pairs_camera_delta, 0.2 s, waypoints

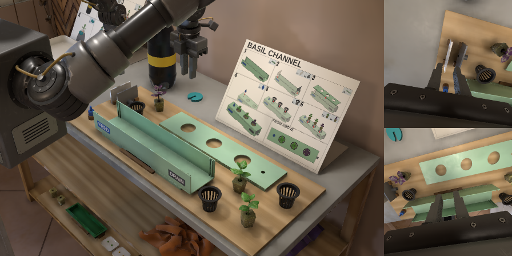R -10 -168 1329, 0 82 58, 71 41 -58, 24. L -266 -211 1588, 0 82 57, 71 40 -58, 24. Base. Camera 1682, 0 -82 -57

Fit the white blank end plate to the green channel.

R: position x=-1 y=+0 z=+0 rotation rx=+0.0 ry=-0.1 rz=-0.1 | L: position x=+0 y=+20 z=+14 rotation rx=+0.0 ry=-0.2 rz=+0.2 | base forward=+0 left=+0 turn_left=+0.0
